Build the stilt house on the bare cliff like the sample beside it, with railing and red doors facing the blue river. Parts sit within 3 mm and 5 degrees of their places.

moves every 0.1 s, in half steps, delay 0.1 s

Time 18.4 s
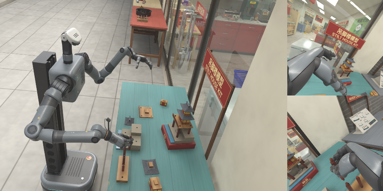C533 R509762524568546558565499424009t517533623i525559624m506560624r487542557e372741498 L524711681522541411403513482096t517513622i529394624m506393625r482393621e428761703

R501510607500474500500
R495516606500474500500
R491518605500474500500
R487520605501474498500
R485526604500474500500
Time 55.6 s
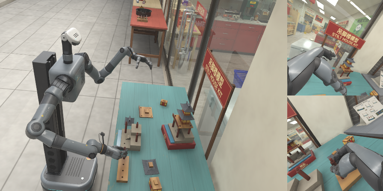C533 R501789522561546565573499432011t517533623i525559625m506561624r487540562e377730491 L524711681522541411403513482096t517513622i529394623m506393625r482393621e428761703

R500486500t502516495i499491497m500492497r500500497
R499472502
R499452508500498500500t502518494i499490496m500491496r500501498
R498436521500492500500i499491497
R499444554500480500500
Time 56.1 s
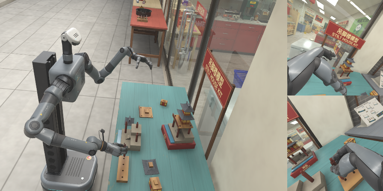C533 R501779524559546566575499434009t516533623i525558624m506560624r487541558e376724489 L524711681522541411403513482096t517513622i529394624m506393625r482393621e428761703

R501462587500470500500r500501499
R501482602500464500500
R499500601500462500500
R498520588500466500500
R497534575500472500500
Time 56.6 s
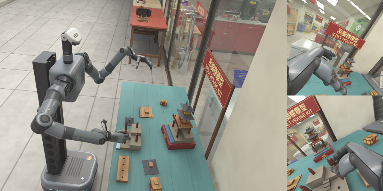C533 R500775548538546580591499458009t516533623i525559625m506560624r487542557e390713485 L524711682522541411403513482096t517513622i529394624m506393625r482393621e428761703

R499538545500482500500
R499534517
R498520504
hold
hold
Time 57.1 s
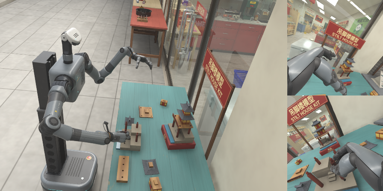C533 R500783557529546584595499467009t516533623i525559625m506560624r487542557e400716486 L524711681522541411403513482096t517513622i529394624m506393625r482393621e428761703

hold
R500500500498500499500
R501502503494500500500
R501506503492500499500
R499506502
R500506500
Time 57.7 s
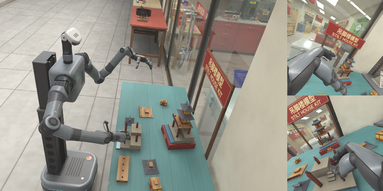C533 R500783557530549582595497468009t516533623i525559625m506560624r487542557e399717486 L524711681522541411403513482096t517513622i529394624m506393625r482393621e428761703

R500504500
R500504500
R500504500
R500504500
R500506500
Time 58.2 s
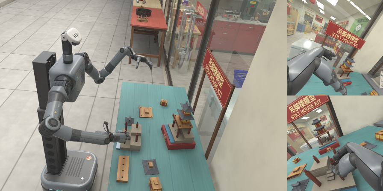C533 R500785557530549582595497468009t516533623i525559625m506560624r487542557e399718486 L524711681522541411403513482096t517513622i529394623m506393625r482393621e428761703

R500510500
R500510500
R500510500
R500510500
R500508500
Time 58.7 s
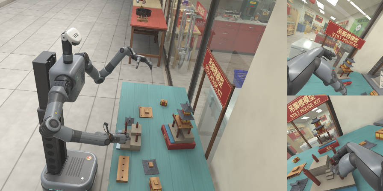C533 R500787557530549582595497468009t516533623i525559625m506560624r487542557e400720486 L524711681522541411403513482096t517513622i529394624m506393625r482393621e428761703

hold
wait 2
Lr500502500
Lr502520501
Lr504551488
R500502500 Lr505561459
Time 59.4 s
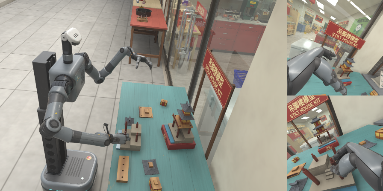C533 R500788557530549582595497468009t517533623i525559625m506560624r487542557e400721486 L524711682522541411403513482096t517513622i529394623m506393625r483399622e428761703

Lr503542450
hold
hold
Lr500500494
Rt502513496i499493498m500494498r500501500 Lr500499496
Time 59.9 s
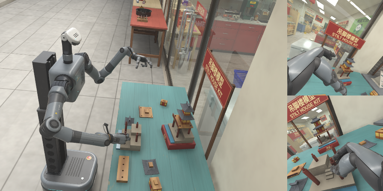C533 R500788557530549582595497468009t517533623i525559625m506560624r487542557e400721486 L524711682522541411403513482096t517513622i529394623m506393625r487461571e428761703

Rt501504499i500498499m500498499 Lr500499497
Rt500499500i500501500m500501500r500499500
Ri500501500m500501500r500499500
Rt499498500i500502500m500502500
Rt500498500i500502500m500502500
Rt500495500i501506500m500505500r500500502
Rr500499505
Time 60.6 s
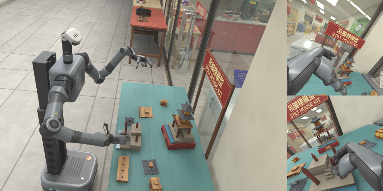C533 R500788557530549582595497468015t517531623i525562625m506562624r487542557e400721487 L524711681522541411403513482096t517513622i529394624m506393625r487460567e428761703

Rr500499505
Rt500499500r500499506
R500498500t500498500i500502500m500502500r500499505 L500502500t500497501i500502501m500503500
R500484500t500497500i500503500m500503500r500500504 L503514497506500502500t500492502i499508501m500508500
R500466500 L508528492514500503500t500488502i499511501m500512500
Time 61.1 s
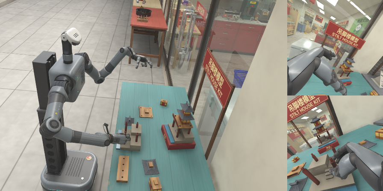C533 R500788557530549582595497468025t517526623i525568625m506568624r487540565e400720486 L524712681522541412403513482096t517511622i529396624m506395625r487460567e428761703

R500442500 L512550488524500505500t500490501i499512500m500512500
R503424497 L516570483531502509500t500489500i499511500m500512500
R523428475497510501500 L519580480535502510500t500491500i499512500m500512500
R548446453497520503500 L521584481535500510500t500490500i499512500m500512500
R560466438497524503500 L522588479536500508500t500490500i500505500m500505500
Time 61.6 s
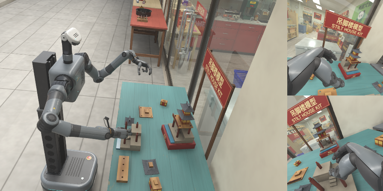C533 R503771553534550580593497462029t517524623i526570625m506569624r487540566e398709485 L528730678518564425402510486062t517494624i527416625m506415625r487460567e426760706

R567476432497526503500 L523588477537502509500t500492500i500504500m500505500
R568486431497528503500 L523588477537502509500t500499500i500503500r500500499
R568490431495530502500e508542506 L522590479537500509500t500489498i499510499m500509498r500500497
R568494431495530502500e518542508 L520592478537500509500t500498500i500501500m500501500r500499500
R569494431497528503500e522544509 L521594476536500506500t500489498i500504499m500505499r500500499
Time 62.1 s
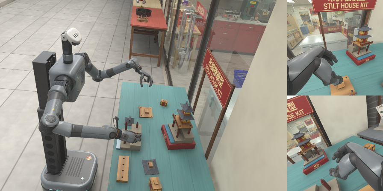C533 R520766536549554568582498442029t517524623i526570625m506570624r487540566e400713485 L534753673511585449401507490045t517485624i526424625m506423624r487460566e426759707

R563496437497526503500e525546513 L521598476536500506500t500503500i500496500m500497501r500500501
R555498445497524503500e525538513 L521602476536502506500t500504500
R541500458497518503500 L520604478536502506500r500500501
R526500474499512502500 L519602480534500507500
R512500488 L517598481530500506500
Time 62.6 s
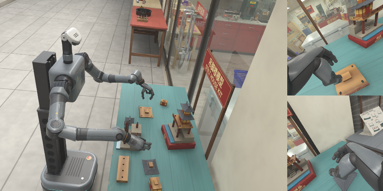C533 R536765519562557554567498426029t517524623i526570625m506570624r487540566e407722488 L539781668504598482400503492044t517484623i526423624m506422625r487460566e431760704

L512590486523500503500
L508568492514500502500
R499498502 L502544496
L501520498503500499500
hold
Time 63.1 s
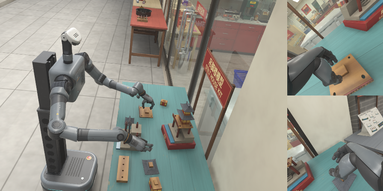C533 R538765518563557553565499424029t517524623i526570625m506570624r487540566e408724488 L542802665500600500400500493045t517484623i526422624m506422625r487460566e434762697

hold
hold
L499506502
L501514503
L500522500
L501522498t500496500i500502500m500503500
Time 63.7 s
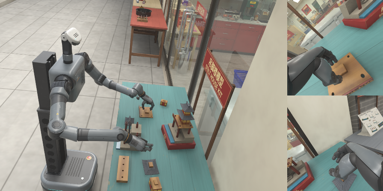C533 R538765518563557553565499424029t517524623i526570625m506570624r487540566e408724488 L542805665501600501400501493046t517484623i526422624m506422625r487460566e434762696

L500520500t500494500i500504500m500505500
L500516500i500504500m500505500
L500510500t500496500i500504500m500505500
Lt500497500i500504500m500505500
Lt500497500i500504500m500505500
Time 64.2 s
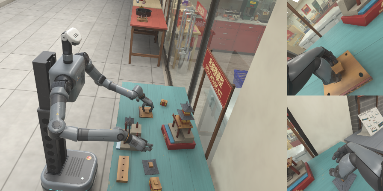C533 R538765518563557553565499424029t517524623i526570625m506570624r487540566e408724488 L542809665501600501400501493035t517479623i526427624m506428625r487460566e433763695

Lt500502500i500504500m500501500
Li500504500
Lt500496499i500501500m500503499
Lt501487498i500502499m500506498r500500498
Lt501480496i500506498m500509497r500500497
Lt502480495i499508498m500510497r500500497
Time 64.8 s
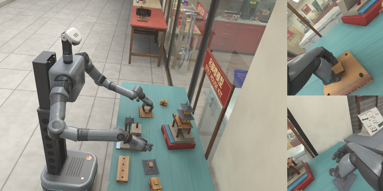C533 R538765518563557553565499424029t517524623i526570625m506570624r487540566e408724488 L543809665501600501400501493030t517477623i526430624m506431625r487460565e433763695

Li499509498r500500497
Lm500511496r500500497
Lr500500497
L498496499r500500497
L498480499
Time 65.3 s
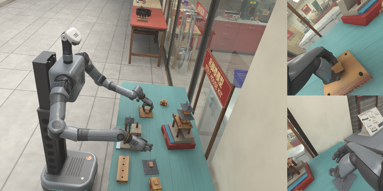C533 R538765518563557553565499424029t517524623i526570625m506570624r487540566e408724488 L543809665501600501400501493028t517476623i526431624m506431624r487460561e433763695

L499460497t501482495r500499497
L497436477
L491422453
L487420432500502500500r500499499
L484428418
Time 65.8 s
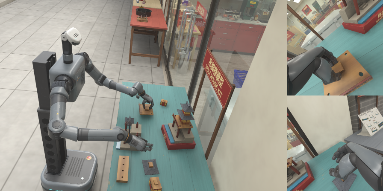C533 R538765518563557553565499424029t517524623i526570625m506570624r487540566e408724488 L541797660501600501400501492029t517476623i526431624m506431624r487459557e435762695

L482438408500502500500
L479444405e530496463
L477450404500502500500
L476454401
L472460400499502502500
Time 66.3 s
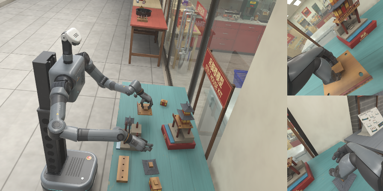C533 R538765518563557553565499424029t517524623i526570625m506570624r487540566e408724488 L535779633502600500400502494028t517476623i526431624m506431624r486458557e444761682

L468464398
L468466400500502500500e524488447
L466468399e534476460
L463472400500502500500e542466467
L460478399e545458471
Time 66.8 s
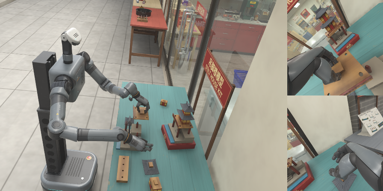C533 R538765518563557553565499424029t517524623i526570625m506570624r487540566e408724488 L527770607501600500400501496028t517476623i526431624m506431624r487458557e450758671

L460484399500504500500e547450470
L459490401e546446467
L458502407e541448465
L462518419e533452468
L477528451e520468482
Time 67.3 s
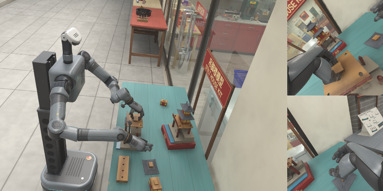C533 R538765518563557553565499424029t517524623i526570625m506570624r487540566e408724488 L516767580502600501400502498028t517476623i526431624m506431624r487458557e462745662

L491530481e506488496
L497518497
hold
hold
hold
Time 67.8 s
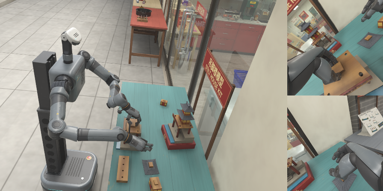C533 R538765518563557553565499424029t517524623i526570625m506570624r487540566e408723488 L513773573501600500400501498028t517476623i526431624m506431624r487458557e464741659

L500500500500502500500
L499504502
L499506502500504500500
L500506500
L500504500
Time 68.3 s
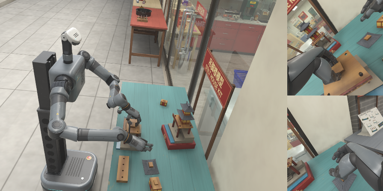C533 R538765518563557553565499424029t517524623i526570625m506570624r487540566e408724488 L513774573501600500400501500028t517476623i526431624m506431624r487458557e464741660

L500504500
L500504500
L499504502
L499504502
L500506500
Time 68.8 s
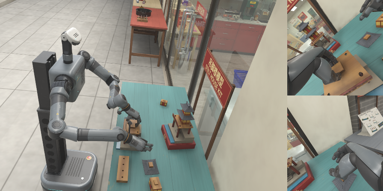C533 R538765518563557553565499424029t517524623i526570625m506570624r487540566e408723488 L513775573501600500400501500028t517476623i526431624m506431624r487458557e464741660

L500508500
L500510500
L500510500
L498508499
L497508501
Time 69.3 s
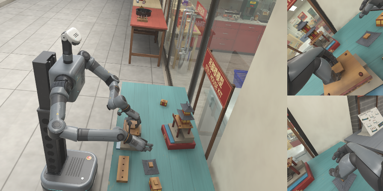C533 R538765518563557553565499424029t517524623i526570625m506570624r487540566e408723488 L513777573501600500400501500028t517476623i526431624m506431624r487458557e463742660

hold
hold
hold
L502502501t501486497i500507499m500508498
Lt500495499i500502499m500503499
L500502500t500501500i500499500m500499500
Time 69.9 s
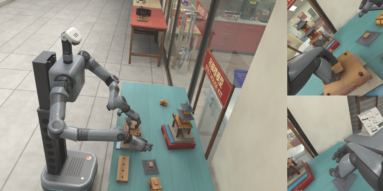C533 R538765518563557553565499424029t517524623i526570625m506570624r487540566e408723488 L513778573501600500400501500030t517477623i526430624m506431625r487458557e463743660

Lt500501500i500499500m500499500
Lt500501500i500498500m500498500
Lt500502500i500498500m500498500
Lt500504500i500496500m500496500
Li500497500
Lt500502500m500497500r500501504
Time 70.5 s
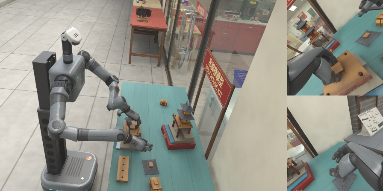C533 R538765518563557553565499424029t517524623i526570625m506570624r487540566e408724488 L513779573501600500400501500036t517480623i526427624m506427625r487458557e463743660

Li500499500m500498500r500501505
L500496500t500502500i500497500m500497500r500501505
L500482500t500503500i500496500m500497500r500501505
L503466503r500501505
L523460523494492500500
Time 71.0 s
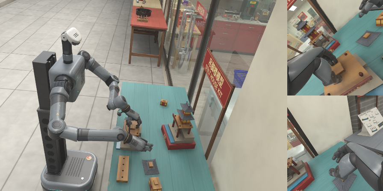C533 R538765518563557553565499424029t517524623i526570625m506570624r487540566e408723488 L513777573501600500400501500044t517483623i526423624m506423625r487459563e463742660

L549464544487482501500
L565480562483476499500r500500501e504500543
L573496574481474499500e499504549
L574504578480472496500e493508549
L570506581481472494500
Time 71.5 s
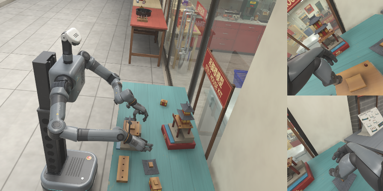C533 R538765518563557553565499424029t517524623i526570625m506570624r487540566e408724488 L526770585502599488401501484046t517485623i526422624m506422625r487460567e464742668

L566508581481474494500
L563510582482474492500
L564512587484472491500
L558512589484472491500e486508540
L554510589482474491500e485506541
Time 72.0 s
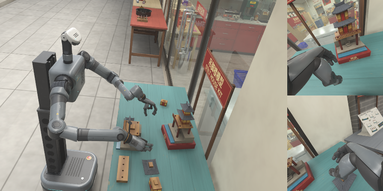C533 R538765518563557553565499424029t517524623i526570625m506570624r487540566e408724488 L545772607513595473409501459046t517485623i526422624m506422625r487460567e460745680

L553512591482474491500e483508536
L549512592485474489500e483508532
L546514593486474488500
L544514592486476488500
L541514595488476488500
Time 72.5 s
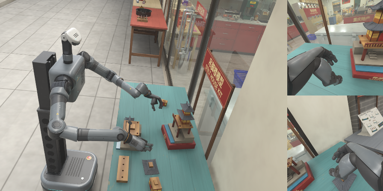C533 R538765518563557553565499424029t517524623i526570625m506570624r487540566e408724488 L560775632530588463422500437047t517485623i526422624m506422625r487460567e456747690

L538514598488474486500e484504524
L536512597489474485500e484504524
L532512600489474485500e483506519
L529516598489476485500e485506515
L526514599491476485500
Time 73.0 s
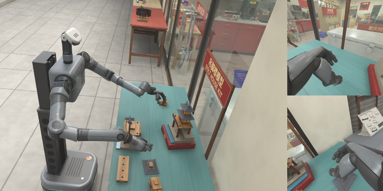C533 R538765518563557553565499424029t517524623i526570625m506570624r487540566e408724488 L572779662551577463441501419047t517485623i526422624m506422625r487460567e450749697

L523514601491476485500
L520514599492476484500
L517514600492476484500
L513516594493476484500e496502505
L511512584495478485500e498498504
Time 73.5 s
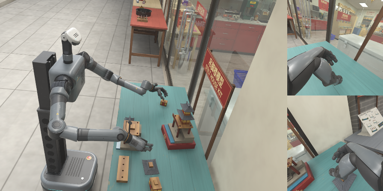C533 R538765518563557553565499424029t517524623i526570625m506570624r487540566e408724488 L579782687568567469458500409047t517485623i526422624m506422625r487460567e448750699

L508508564496484488500
L503506540499490493500
L501502520
hold
hold
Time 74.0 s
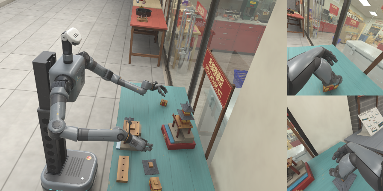C533 R538765518563557553565499424029t517524623i526570625m506570624r487540566e408724488 L581784703576560476470501405047t517485623i526422624m506422625r487460567e448750699

hold
hold
R500496504504502500500
R504488510516504498500
R507480516530506495500e506504502
R511472520544510494500e504504502
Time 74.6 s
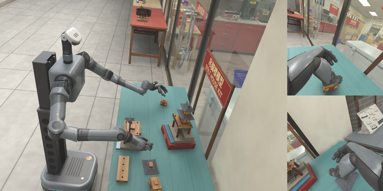C533 R539763519565551556563505423029t517524623i526570625m506570624r487540566e408724489 L581784703577560477470501405047t517485623i526422624m506422625r487460567e448750699

R515462521554512494500e505510504
R517452522566514493500e505512504
R519442521577516491500e507512505
R521432517588516491500e506516507
R521424507599518491500e508516508 L500500500
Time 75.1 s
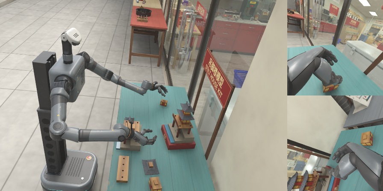C533 R544747526576501565555552435029t517524623i526570625m506570624r487540566e410728490 L581784703577560477470501405047t517485623i526422624m506422625r487460567e448750699

R520422493610520491500e507518509
R520422482618520492500e509520510
R520424467624520493500e509520510
R517430453631520491500e511520511
R516438441640518491500e510524513
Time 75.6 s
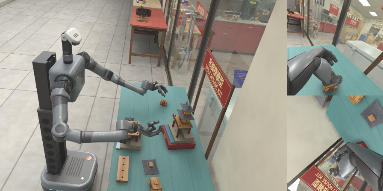C533 R549725519582446521555584501029t517524623i526570625m506570624r487540566e411732492 L581784703576560477470501405047t517485623i526422624m506422625r487460567e448750699

R514450430643516490500e512522514
R511468420647514489500e512520514
R511488405661516488500e513524516
R506502416654514483500e512524518
R504518422650514482500e512524518
